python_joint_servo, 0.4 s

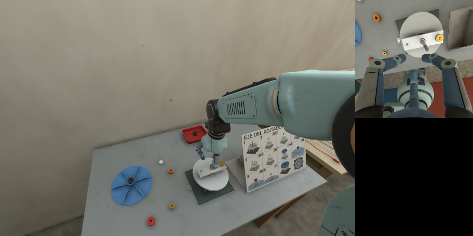R joints -4 5 115 -1 52 124, 393 22 229, 1 -1 -100, -49 -87 0, 39, tips 0 -28 146, 24 14 147, -24 14 147. Torso joints 278. Base. Camera 58 200 721, 79 -9 -61, -12 -99 0
arm.servo_j([-0.062, 0.086, 2.004, -0.023, 0.906, 2.158])
arm.gripper.move(0.039)
arm.move_thumb(0.000, -0.028, 0.146)
arm.move_index(0.024, 0.014, 0.147)
arm.move_middle(-0.024, 0.014, 0.147)
torso.move(0.278)
base.move(0.000, 0.000, 0.000)

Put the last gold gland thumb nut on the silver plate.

arm.servo_j([-0.305, 0.080, 2.119, -0.062, 0.802, 1.718])
arm.gripper.move(0.040)
arm.move_thumb(0.000, -0.027, 0.147)
arm.move_middle(-0.023, 0.014, 0.147)
